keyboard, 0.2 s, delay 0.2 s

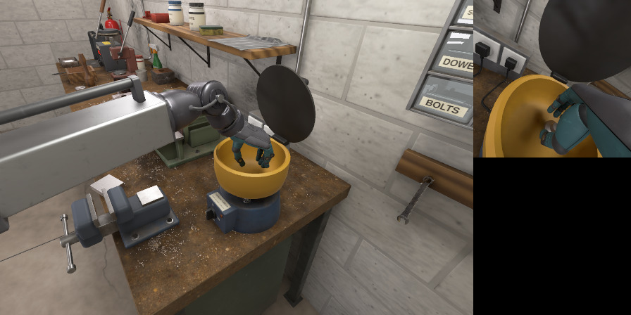R 48 367 515, 2 100 7, 95 -4 31, 33, tips 15 23 122, 21 71 123, 4 71 123, -12 72 120, -28 74 108. Camera 546, 1 57 82, 100 -2 0

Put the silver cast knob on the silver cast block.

> d3 r1 s3 k1 q7 l1 x1
